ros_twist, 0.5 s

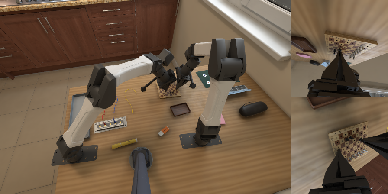R 373 -263 22, -3 43 -90, -1 90 43, 0. L 362 -181 41, 2 -57 -82, 100 3 1, 4. Camera -89 -8 634, 56 -7 -82, -12 -99 0

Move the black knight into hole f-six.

right_twist: {linear: {x: 0.000, y: 0.000, z: 0.000}, angular: {x: 0.00, y: 0.00, z: 0.00}}
right_gripper: {position: 0.000}
left_twist: {linear: {x: 0.001, y: -0.001, z: -0.012}, angular: {x: 0.01, y: 0.00, z: 0.00}}
left_gripper: {position: 0.000}
